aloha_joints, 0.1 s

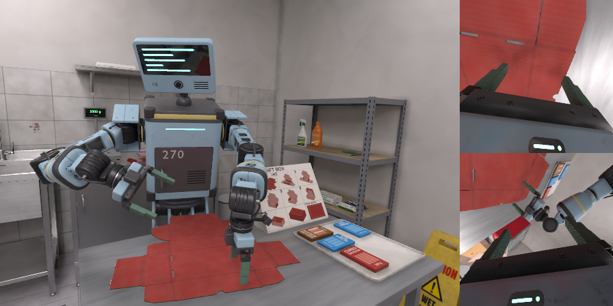R joints 73 48 -56 99 111 -49 -4, 535 -119 228, 23 88 -42, -65 46 60, 110. L joints 93 0 -92 29 88 -81 -65, 619 94 32, -6 -1 -100, 99 -9 -6, 110. Torso joints 481. Base. Camera 1286 -147 480, -94 29 -16, 29 96 3
[1.627, -0.008, -1.613, 0.502, 1.534, -1.405, -1.141, 1.00, 1.279, 0.843, -0.973, 1.727, 1.946, -0.849, -0.073, 1.00, 0.481, 0.000, 0.000, 0.000]

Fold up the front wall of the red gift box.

[1.628, -0.006, -1.614, 0.507, 1.533, -1.406, -1.138, 1.00, 1.376, 0.717, -1.138, 1.670, 1.877, -0.879, -0.166, 1.00, 0.481, 0.000, 0.000, 0.000]
